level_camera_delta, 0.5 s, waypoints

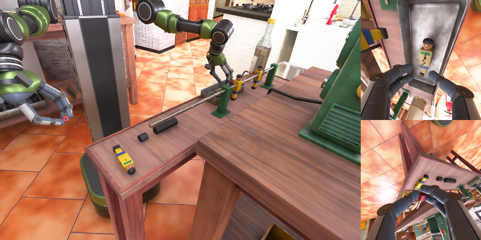R -293 323 429, 61 79 3, 25 -23 94, 4, tips 0 -11 145, 12 7 145, -12 14 147. L 232 390 887, 44 90 -1, -63 32 71, 30, tips 0 24 145, 12 -24 147, -12 -22 146. Base. Camera 466, 4 58 81, 100 -6 0

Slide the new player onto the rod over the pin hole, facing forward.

R500500499500500500496t500503499i500500500m500494498 L358489355446490484503t500502501i500500500m500498500 B500500500
